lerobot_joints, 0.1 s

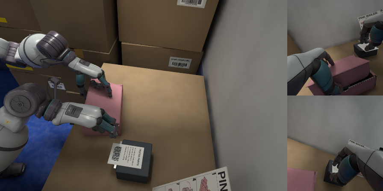R joints 53 14 -22 114 -15 -80 48, 809 -147 880, 44 1 -90, 83 -38 41, 26, tips 21 35 153, 29 81 155, 6 81 155. L joints 58 24 -30 113 23 -75 41, 761 49 845, 15 -29 -94, -98 6 -17, 50, tips 21 -12 153, 22 -112 154, 9 -54 89. Torso joints 398. Base. Camera 872 -479 1415, 11 67 -74, 99 -11 5
{"right_j1.pos": 53.2, "right_j2.pos": 14.2, "right_j3.pos": -22.4, "right_j4.pos": 114.0, "right_j5.pos": -14.6, "right_j6.pos": -79.9, "right_j7.pos": 48.1, "right_grip.pos": 22, "right_thumb_x.pos": 21.3, "right_thumb_y.pos": 34.9, "right_thumb_z.pos": 153.1, "right_index_x.pos": 29.5, "right_index_y.pos": 81.3, "right_index_z.pos": 154.9, "right_middle_x.pos": 5.8, "right_middle_y.pos": 81.5, "right_middle_z.pos": 154.6, "left_j1.pos": 58.0, "left_j2.pos": 24.0, "left_j3.pos": -29.9, "left_j4.pos": 113.1, "left_j5.pos": 23.0, "left_j6.pos": -75.0, "left_j7.pos": 40.6, "left_grip.pos": 42, "left_thumb_x.pos": 21.4, "left_thumb_y.pos": -12.2, "left_thumb_z.pos": 153.4, "left_index_x.pos": 21.6, "left_index_y.pos": -111.6, "left_index_z.pos": 154.5, "left_middle_x.pos": 9.0, "left_middle_y.pos": -54.0, "left_middle_z.pos": 88.5, "t1.pos": 397.6, "forward.pos": 0.0, "left.pos": 0.0, "turn_left.pos": 0.0}

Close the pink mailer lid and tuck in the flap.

{"right_j1.pos": 52.1, "right_j2.pos": 15.1, "right_j3.pos": -24.2, "right_j4.pos": 114.2, "right_j5.pos": -21.4, "right_j6.pos": -77.5, "right_j7.pos": 49.5, "right_grip.pos": 22, "right_thumb_x.pos": 21.5, "right_thumb_y.pos": 34.8, "right_thumb_z.pos": 153.1, "right_index_x.pos": 29.5, "right_index_y.pos": 81.6, "right_index_z.pos": 154.9, "right_middle_x.pos": 5.8, "right_middle_y.pos": 81.8, "right_middle_z.pos": 154.8, "left_j1.pos": 56.3, "left_j2.pos": 24.7, "left_j3.pos": -29.7, "left_j4.pos": 115.3, "left_j5.pos": 22.3, "left_j6.pos": -75.3, "left_j7.pos": 41.2, "left_grip.pos": 43, "left_thumb_x.pos": 21.4, "left_thumb_y.pos": -9.2, "left_thumb_z.pos": 153.4, "left_index_x.pos": 21.6, "left_index_y.pos": -109.6, "left_index_z.pos": 154.5, "left_middle_x.pos": 9.0, "left_middle_y.pos": -53.9, "left_middle_z.pos": 90.0, "t1.pos": 397.5, "forward.pos": -0.1, "left.pos": -0.2, "turn_left.pos": 0.0}
